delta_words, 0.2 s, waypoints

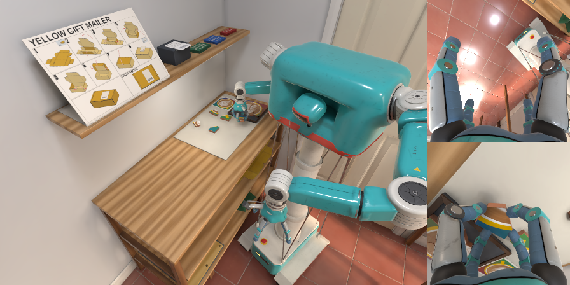R 128 911 1261, 3 100 4, -88 1 47, 48, tips 0 -32 123, 23 0 123, 0 30 122, -25 0 123. L 158 755 421, 0 100 0, -64 0 77, 126, tips 0 73 123, 73 0 123, 0 -73 123, -73 0 123. Base. Camera 1797, -3 66 75, 100 5 0

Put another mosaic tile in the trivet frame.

R right 1 down 3 away 140 tipaway 1 ccw 55 tipright 8 close 15t500516494i479499490m500479492r522499490 B500500500
